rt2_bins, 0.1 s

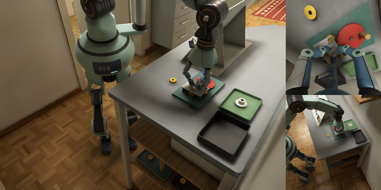R 413 324 54, -1 0 -100, 43 90 0, 25, tips 0 -20 146, 18 10 146, -18 10 146. Base. Camera 958 10 510, -74 14 -65, 20 98 -1

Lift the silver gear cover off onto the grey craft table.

0 128 128 128 128 128 128 222 128 130 128 130 129 128 130 127 128 128 128 128
